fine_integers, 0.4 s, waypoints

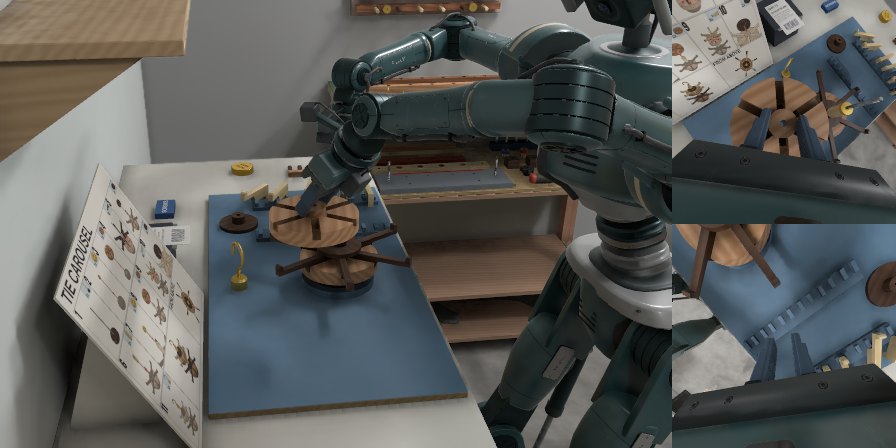R 390 -365 123, 11 18 -98, 87 -49 1, 22. L 522 -33 236, 34 -48 -81, -81 -59 1, 36. Base. Camera 759 1068 756, -22 -87 -44, -97 24 1
38953,-36545,12271,-26176,-15283,-2899,2181,52233,-3287,23619,24418,-12405,7937,3640,0,0,0

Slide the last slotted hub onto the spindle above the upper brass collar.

38128,-50968,9213,-26126,-17248,-314,2181,49792,-7999,28859,24816,-11882,8061,48,6,2,1
